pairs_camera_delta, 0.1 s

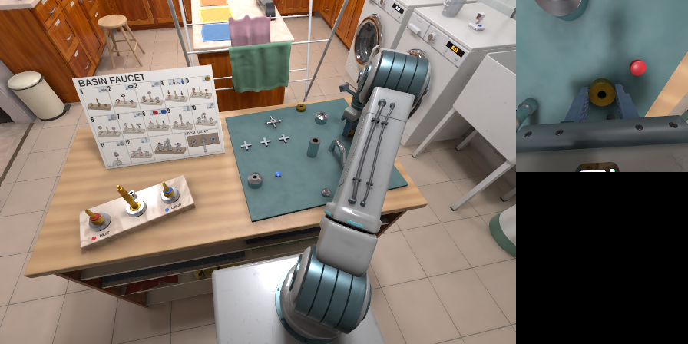R 354 -158 930, 0 60 80, 78 -50 37, 38. Base. Camera 682, 0 -59 -80

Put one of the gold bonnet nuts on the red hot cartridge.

position x=+0 y=-7 z=-9 rotation rx=+0.1 ry=+0.0 rz=+0.0 grip=-10 | base forward=+0 left=+0 turn_left=+0.0
